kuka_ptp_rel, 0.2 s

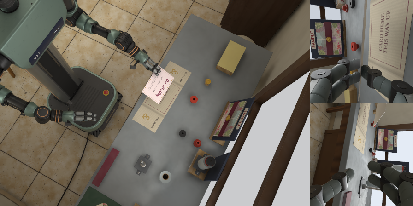R joints -43 8 119 80 -26 -82, 360 -157 865, 81 48 -34, 29 17 94, 20, tips 0 -19 145, 12 18 147, -12 18 147. L joints -17 1 114 8 -37 -9, 522 218 880, 86 -8 -50, -50 6 -87, 0, tips 0 6 144, 12 -7 146, -12 -7 145. Torso joints 755. Base. Camera 777 -277 2189, -13 25 -96, 87 49 1

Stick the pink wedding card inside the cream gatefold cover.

R: PTP_REL {A1 0.12, A2 -0.11, A3 -0.05, A4 -0.30, A5 -0.09, A6 0.22}
R: GRIP(20.5)
L: PTP_REL {A1 0.13, A2 0.09, A3 -0.17, A4 0.06, A5 0.00, A6 0.06}
SET_base({forward -15.8, left -16.8, turn_left 0.01})
